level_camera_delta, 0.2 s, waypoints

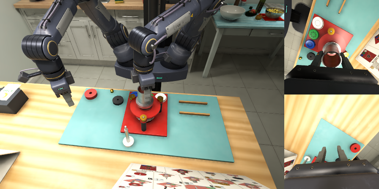R -296 453 403, 0 100 0, -48 0 88, 37. L -2 454 430, 0 100 0, 26 0 -97, 56. Base. Camera 1495, -2 73 68, 100 3 0

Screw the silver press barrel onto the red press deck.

R501500500 L500505500499496501486 B500500500
